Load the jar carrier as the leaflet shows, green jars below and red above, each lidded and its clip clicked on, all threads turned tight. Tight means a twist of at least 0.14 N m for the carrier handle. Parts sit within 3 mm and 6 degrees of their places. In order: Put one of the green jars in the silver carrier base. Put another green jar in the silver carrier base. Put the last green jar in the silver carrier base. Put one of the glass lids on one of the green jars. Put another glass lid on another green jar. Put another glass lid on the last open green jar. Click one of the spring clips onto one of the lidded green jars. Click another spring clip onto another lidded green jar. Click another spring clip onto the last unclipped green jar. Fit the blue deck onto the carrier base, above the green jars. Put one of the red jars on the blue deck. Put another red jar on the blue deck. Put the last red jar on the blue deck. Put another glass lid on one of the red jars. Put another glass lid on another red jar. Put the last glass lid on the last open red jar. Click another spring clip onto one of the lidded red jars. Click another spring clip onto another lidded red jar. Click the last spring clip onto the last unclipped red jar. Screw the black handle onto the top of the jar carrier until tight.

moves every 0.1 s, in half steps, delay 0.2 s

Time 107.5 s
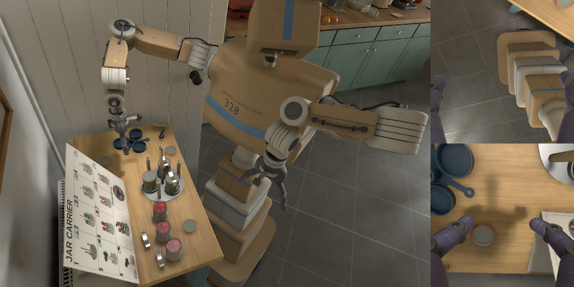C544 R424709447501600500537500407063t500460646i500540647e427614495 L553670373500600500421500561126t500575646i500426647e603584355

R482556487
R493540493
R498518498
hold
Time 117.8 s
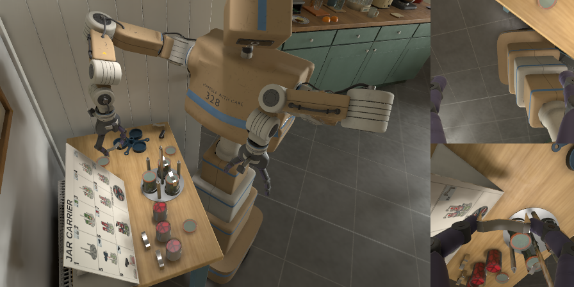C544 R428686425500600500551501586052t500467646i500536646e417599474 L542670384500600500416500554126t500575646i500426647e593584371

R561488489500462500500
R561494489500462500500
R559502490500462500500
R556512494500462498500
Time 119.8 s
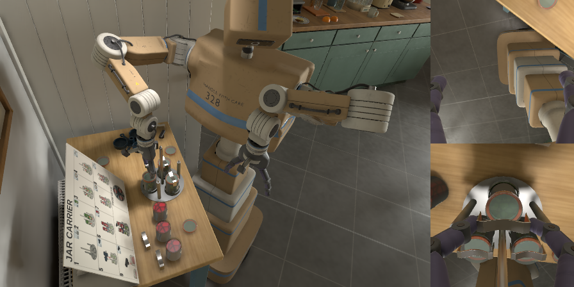C544 R458708419500600500453500588052t500467646i500536646e428609454 L542670384500600500416500554126t500575646i500426647e593584371

R500512502
R502516502
R502522502
R502524502
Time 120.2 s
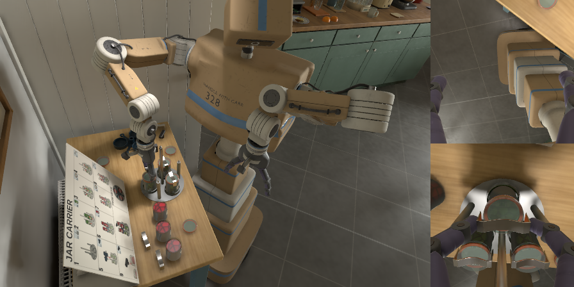C544 R457712419500600500453500589052t500467646i500536646e428612453 L542670384500600500416500554126t500575646i500426647e593584371

R502524502
R500524502
R499526504
R499526504
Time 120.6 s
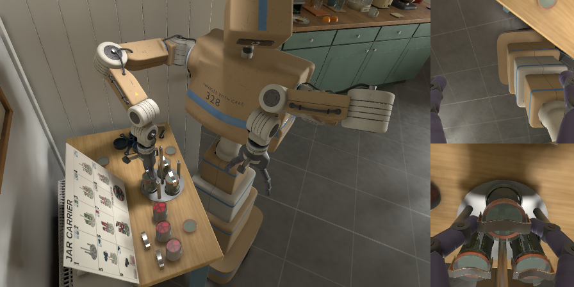C544 R457716419500600500453500589052t500467645i500536646e428615452 L543670384500600500416500554126t500575646i500426647e593584371

R499524504
hold
R499516506500500498500
R499502506
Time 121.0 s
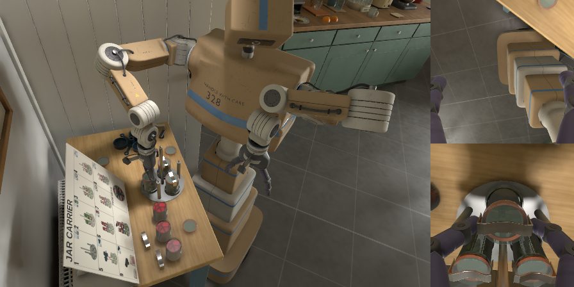C544 R457717418500600500453500589052t500468645i500537646e428616452 L542670384500600500416500554126t500575646i500426647e593584371

R499486504
R499486504
R501488504
hold
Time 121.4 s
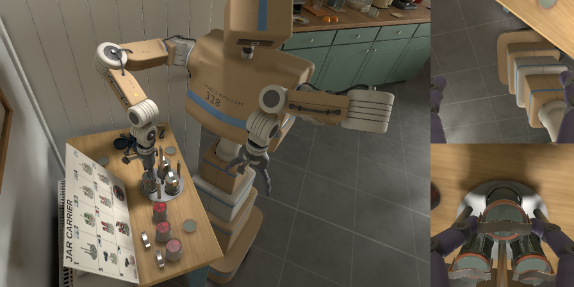C544 R457715419501600500453500589053t500467645i500536646e427615453 L542670383500600500416500554126t500575646i500426647e593584371

hold
hold
R500502502
R502508502
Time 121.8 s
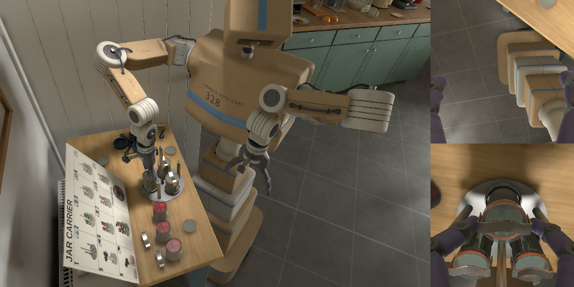C544 R457715419501600500453500589053t500467645i500536646e427614453 L542670384500600500416500554126t500575646i500426647e593584371

R502506502
hold
hold
hold
Rt500525492i500461487
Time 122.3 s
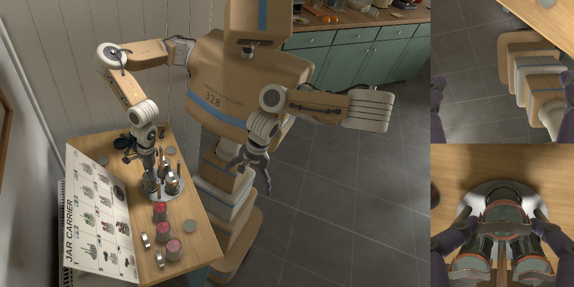C544 R457716419501600500453500589055t500466645i500538646e427615452 L542670384500600500416500554126t500575646i500426647e593584371

Rt500509498i500486498
Rt500499500i500501500
Rt500497500i500503500
Rt500497500i500503500
hold
R500494502500502500500
R496470501499514504500t500498500i500499500
R490444500497526506500t500497501
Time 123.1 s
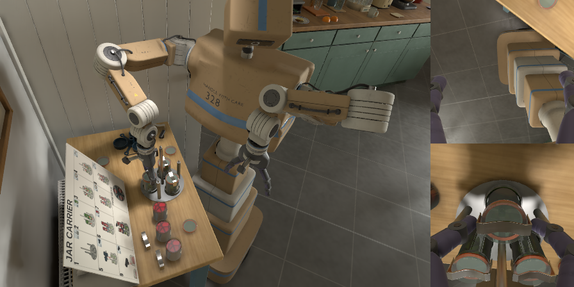C544 R457716419501600500454500589060t500463645i500540646e427615452 L542670384500600500416500554126t500575646i500426647e593584371

R478430498497534508500
R464432498499536508500
R450440497499536508500
R439450499499536508500
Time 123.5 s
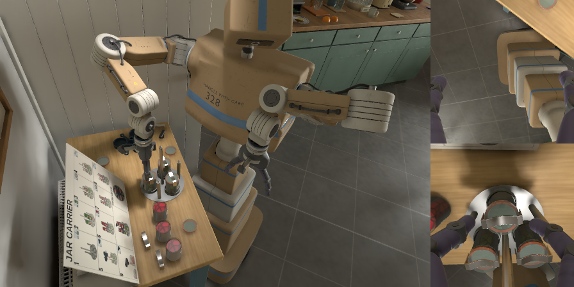C544 R452703418495600498476500597063t500460646i500539646e426607456 L542670384500600500416500554126t500575646i500426647e593584371

R432460504500536510500
R429468512500536510500
R427474519500538510500e490484523
R428482526502538511500e494480519
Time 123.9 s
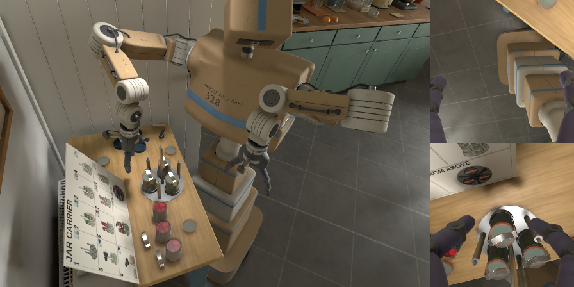C544 R435694419488599500506501600063t500460646i500539646e423602462 L542670384500600500416500554126t500575646i500426647e593584371

R431488534503536509500e494480521
R433492543503536509500
R442500551502536511500
R447508558504538511500
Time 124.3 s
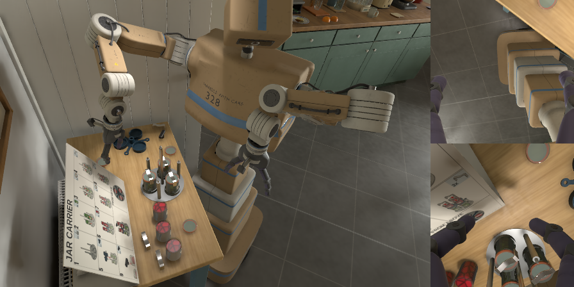C544 R422692426483598505530500595063t500460646i500539646e420599468 L542670384500600500416500554126t500575646i500426647e593584371

R453520561504538509500
R461530558505536507500
R470544552505536507500
R480556543506536509500
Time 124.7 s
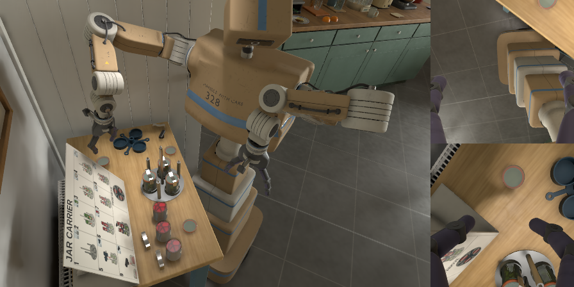C544 R411696438480597513556500583063t500460646i500539646e416602474 L542670384500600500416500554126t500575646i500426647e593584371

R489560528507534507500
R495552515505526505500
R501530506501514504500
R504508503500504502500
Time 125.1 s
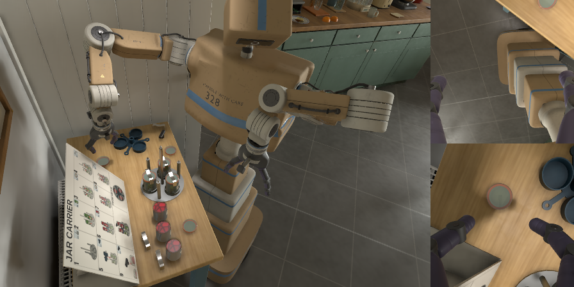C544 R407709445480595523574499567063t500460646i500539646e414611471 L542670384500600500416500554126t500575646i500426647e593584371

hold
hold
hold
hold
R500498500
